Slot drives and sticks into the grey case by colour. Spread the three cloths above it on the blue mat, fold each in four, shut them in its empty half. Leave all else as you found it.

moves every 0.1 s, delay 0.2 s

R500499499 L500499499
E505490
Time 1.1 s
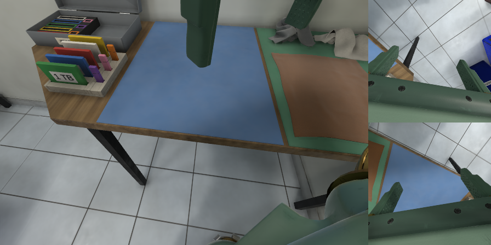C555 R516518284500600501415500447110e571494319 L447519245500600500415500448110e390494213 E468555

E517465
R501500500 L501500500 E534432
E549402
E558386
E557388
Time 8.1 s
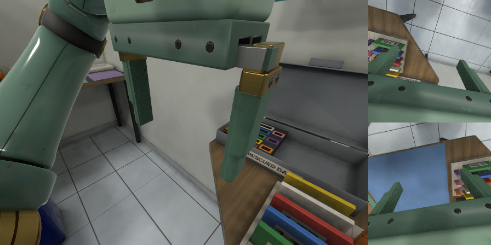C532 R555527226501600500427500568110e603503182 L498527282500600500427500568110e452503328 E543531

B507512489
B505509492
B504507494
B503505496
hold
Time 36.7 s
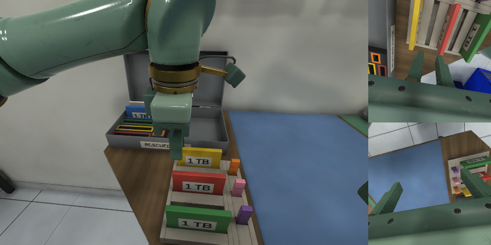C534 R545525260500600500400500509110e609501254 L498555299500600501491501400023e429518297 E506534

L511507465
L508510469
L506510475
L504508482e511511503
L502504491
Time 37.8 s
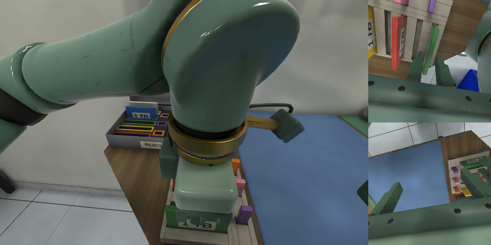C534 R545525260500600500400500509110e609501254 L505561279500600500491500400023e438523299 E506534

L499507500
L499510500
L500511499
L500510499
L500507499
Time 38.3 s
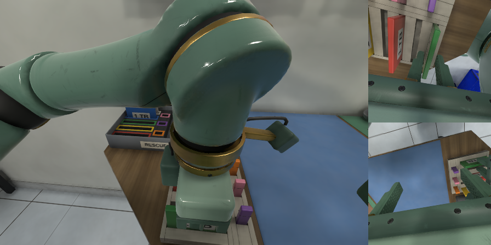C534 R545525260500600500400500509110e609501254 L505565279500600500491500400023e438526300 E506534

L500504500
L500502500499501501500
hold
L500499499500500500500
hold
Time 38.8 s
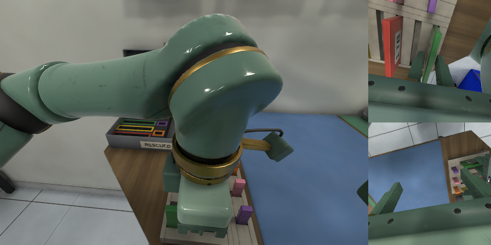C534 R545525260500600500400500509110e609501254 L505568279499600499490499401023e438528300 E506534

L500499499500500500477
hold
hold
hold
hold
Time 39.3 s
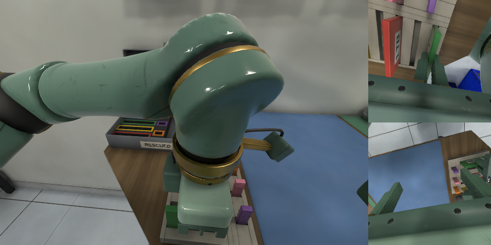C534 R545525260500600500400500509110e609501254 L505568279499600499490499400009e438527300 E506534

hold
L499491499501500499500
L499480499
L499468499
L499461500500499499500
L497465502
L494473507
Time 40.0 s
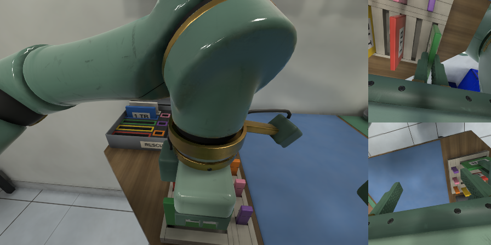C534 R545525260500600500400500509110e609501254 L504557279500600500490500400009e437519298 E506534

L488483518
L481490528
L477494534
L477497536e477499496
L478498535e479500496
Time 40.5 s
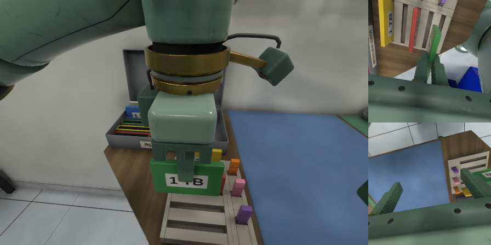C534 R545525260500600500400500509110e609501254 L498547289500600500491500400009e427512295 E506534

L479499534e482500496
L479499535e484500496
L479500536e486497495
L479500536e487499495
L480500535501500500500e491500497
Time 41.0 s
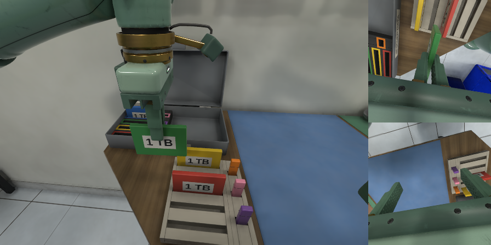C534 R545525259500600500400500509110e609501254 L486546308500600500491500400009e418512293 E506534

L480501535
L481501535
L482500534
L482501533
L483502531
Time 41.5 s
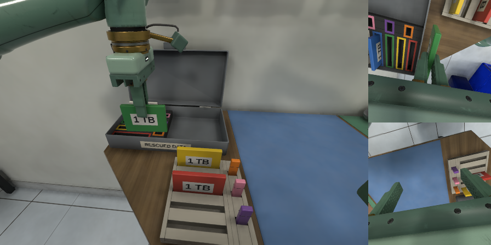C534 R545525260500600500400500509110e609501254 L475547328500600500491500400009e416512292 E506534

L484502530501500500500
L486503528
L487505526
L489513522501500500500
L492520518
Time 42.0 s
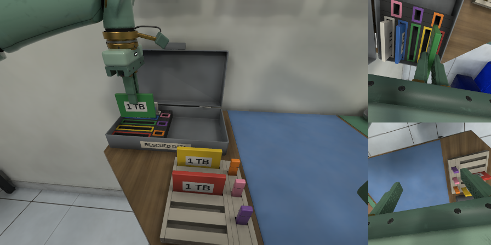C534 R545525260500600500400500509110e609501254 L465549345500600500491500400009e419512293 E506534

L494520513
L496515508
L498507504
hold
hold
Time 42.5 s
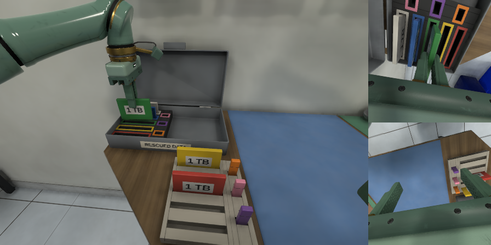C534 R545525260500600500400500509110e609501254 L462558353500600500491500400009e420517295 E506534

L500499499
L500500499
L501501499
L501503499500501500500
L501504499
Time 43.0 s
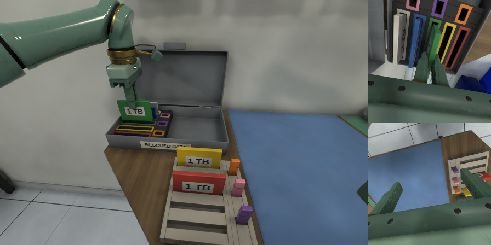C534 R545525260500600500400500509110e609501254 L462559353500600500491500400009e420518296 E506534

L501504499
L501504499
L500504500
L500505500
L500505499
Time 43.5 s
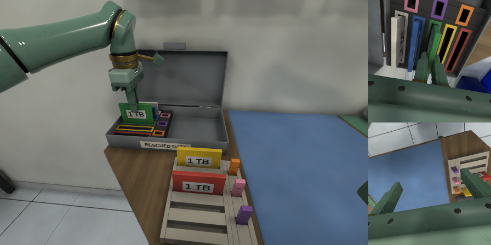C534 R545525260500600500400500509110e609501254 L462562353500600500490500401009e420519296 E506534

L500504499
L500504499
L500504499
L500504499
L500504499
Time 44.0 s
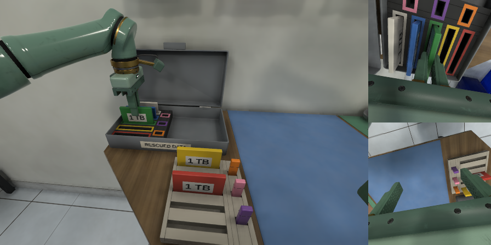C534 R545525260500600500400500509110e609501254 L462565353500600500490500401009e419521296 E506534

L500505500
L500505500
L500504499
L500504499
L499504499
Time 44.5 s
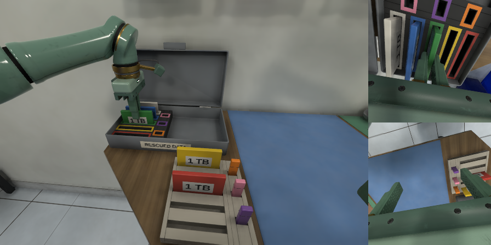C534 R545525260500600500400500509110e609501254 L462568353500600500490500400009e418523297 E506534

L500499499
hold
hold
hold
hold
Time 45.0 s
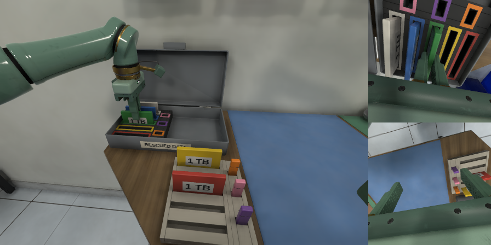C534 R545525260500600500400500509110e609501254 L462569353500600500490500401009e418523297 E506534

hold
L499499500500500500515
hold
L500499499
hold
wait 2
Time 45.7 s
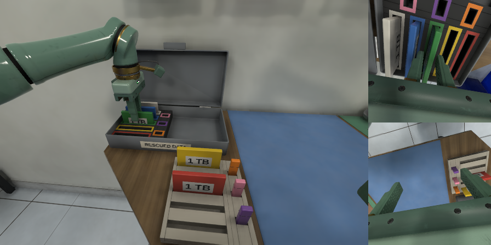C534 R545525260500600500400500509110e609501254 L462568353500600500490500401024e418523297 E506534

L500488499
L501476498
L506471493
L511474486
L520483478
L528492471499499500500
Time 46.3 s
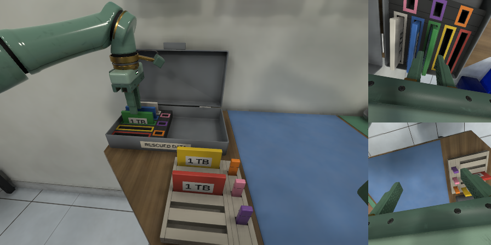C534 R545525260500600500400500509110e609501254 L464559352500600500490500401024e420516295 E506534

L531497470
L532499471
L534500471
L535500472500500500500
L534500473
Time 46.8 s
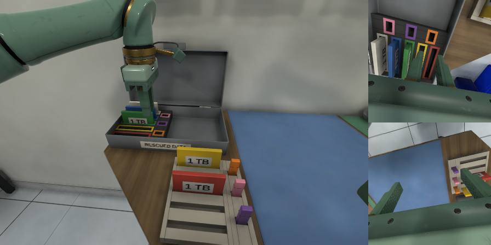C534 R545525260500600500400500509110e609501254 L480556336500600500491500400024e423515295 E506534

L534500473
L533501473e520504504
L531501473e520505504
L526503474
L520506477
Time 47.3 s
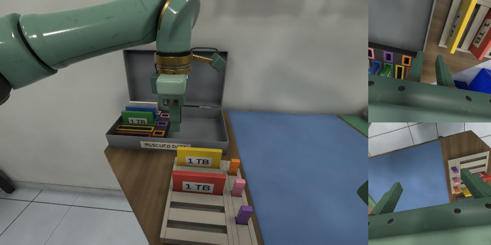C534 R545525260500600500400500509110e609501255 L499556322500600500491500400024e433516297 E506534

L515508482
L511509486
L505506493
hold
hold
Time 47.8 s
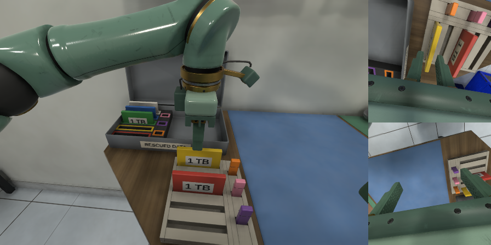C534 R545525260500600500400500509110e609501254 L508560312500600500491500400024e438519298 E506534

hold
L500502500
L500505500
L500508499500500501500
L499509499
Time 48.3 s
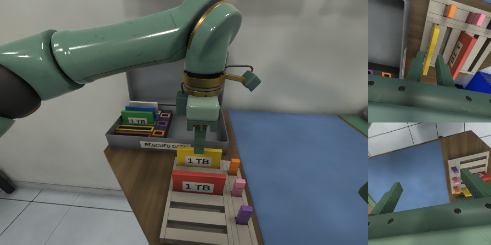C534 R545525260500600500400500509110e609501254 L508561312501600500491500400024e438520299 E506534

L500510499
L500510500
L500508500
L499504500
L499502499
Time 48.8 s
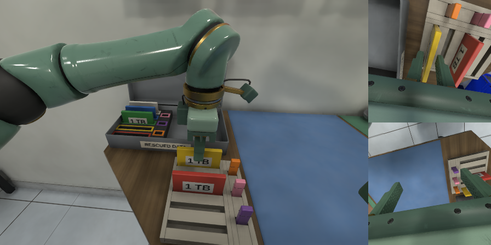C534 R545525260500600500400500509110e609501254 L508567312500600500491500400024e438523299 E506534

hold
hold
hold
L500499499500500500476
hold
hold
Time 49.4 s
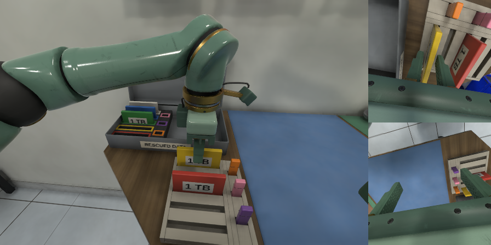C534 R545525260500600500400500509110e609501254 L508568312500600500491500400015e437523300 E506534

hold
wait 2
L500490499
L500480499
L500469499
L500462500500500499500
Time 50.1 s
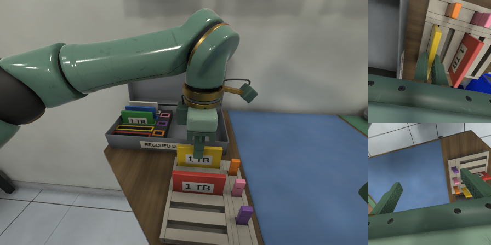C534 R545525259500600500400500509110e609501254 L508563312500600500491500400009e438520299 E506534

L497464502
L493470505
L481480511
L470489517e478497497
L464495520
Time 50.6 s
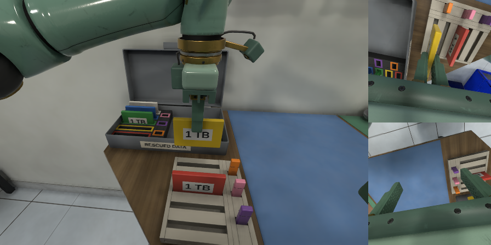C534 R545525260500600500400500509110e609501254 L503547315500600500491500400009e436510295 E506534

L464498520
L465500518
L463501519
L463501519
L464501519
